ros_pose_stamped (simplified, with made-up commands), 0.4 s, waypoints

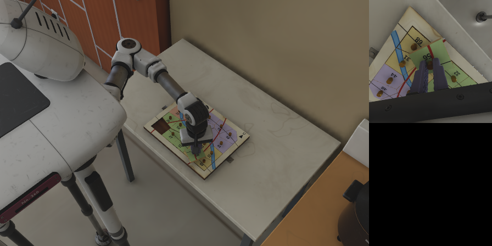R 515 -151 66, 0 -1 -100, -82 57 0, 11. Base. Camera -13 -636 1223, 41 42 -81, 71 -71 -1
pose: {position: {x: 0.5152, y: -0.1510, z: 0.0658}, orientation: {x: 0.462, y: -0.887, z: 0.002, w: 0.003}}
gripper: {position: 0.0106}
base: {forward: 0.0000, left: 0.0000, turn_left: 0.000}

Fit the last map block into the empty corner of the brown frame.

pose: {position: {x: 0.5214, y: -0.0361, z: 0.0660}, orientation: {x: 0.138, y: -0.990, z: 0.000, w: 0.003}}
gripper: {position: 0.0004}
